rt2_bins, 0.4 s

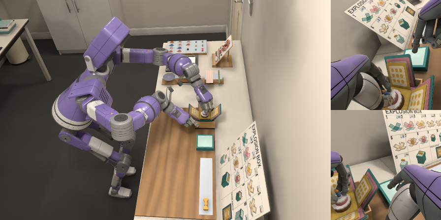R 574 -141 107, 37 37 -85, 71 -71 0, 63, tips 15 -7 124, 15 100 125, 6 43 75, -10 40 66. L 646 -59 106, 4 -5 -100, -68 73 -7, 12, tips 15 -38 124, 21 -66 126, 4 -64 126, -10 -40 66. Base. Camera 663 -1205 1269, -14 69 -71, 99 10 -10

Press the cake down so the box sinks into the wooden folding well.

0 128 128 128 128 128 128 86 128 128 128 128 128 128 128 128 128 128 128 128 128 128 119 128 128 128 220 128 129 129 128 128 128 127 127 128 128 128 128 128 128 128
